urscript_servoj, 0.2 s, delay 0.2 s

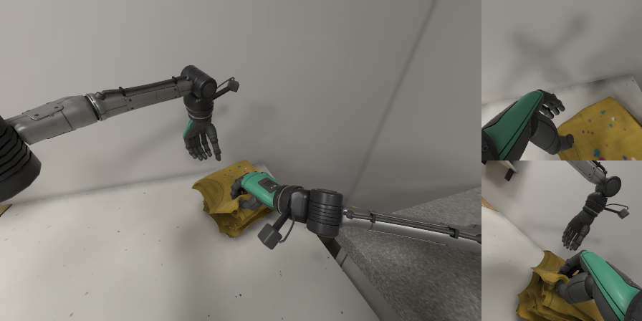R joints 84 56 -87 126 20 -34 67, 515 -13 931, 38 37 -85, 68 50 53, 3, tips 16 42 122, 21 60 125, 3 60 125, -13 55 122, -28 57 109. L joints 113 17 -96 62 83 -85 85, 653 65 989, -16 -29 -94, -76 -57 30, 49, tips 15 -16 124, 21 -79 125, 4 -80 125, -12 -77 122, -27 -79 109. Torso joints 202. Base. Head -2 22. Camera 173 -3 1271, 85 -3 -53, -3 -100 1
servoj([1.4593, 0.9835, -1.5153, 2.2057, 0.3477, -0.5987, 1.1613]) # right
rq_move(248) # right
set_thumb([0.016, 0.042, 0.122]) # right
set_index([0.021, 0.060, 0.125]) # right
set_middle([0.003, 0.060, 0.125]) # right
set_ring([-0.013, 0.055, 0.122]) # right
set_little([-0.028, 0.057, 0.109]) # right
servoj([1.9669, 0.3050, -1.6727, 1.0841, 1.4528, -1.4793, 1.4829]) # left
rq_move(126) # left
set_thumb([0.015, -0.016, 0.124]) # left
set_index([0.021, -0.079, 0.125]) # left
set_middle([0.004, -0.080, 0.125]) # left
set_ring([-0.012, -0.077, 0.122]) # left
set_little([-0.027, -0.079, 0.109]) # left
set_torso([0.202])
set_base([0.000, 0.000, 0.0000])
set_head([-0.0340, 0.3847])

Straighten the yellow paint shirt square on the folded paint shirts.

servoj([1.4589, 0.9833, -1.5150, 2.2060, 0.3467, -0.5989, 1.1620]) # right
rq_move(255) # right
set_thumb([0.017, 0.055, 0.117]) # right
set_index([0.020, 0.049, 0.121]) # right
set_middle([0.004, 0.055, 0.123]) # right
set_ring([-0.013, 0.054, 0.122]) # right
set_little([-0.027, 0.057, 0.109]) # right
servoj([1.9453, 0.2521, -1.7063, 1.0765, 1.3694, -1.4218, 1.5414]) # left
rq_move(155) # left
set_thumb([0.016, -0.024, 0.124]) # left
set_index([0.021, -0.073, 0.125]) # left
set_middle([0.004, -0.074, 0.125]) # left
set_ring([-0.012, -0.074, 0.122]) # left
set_little([-0.027, -0.075, 0.109]) # left
set_base([0.000, 0.000, 0.0002])
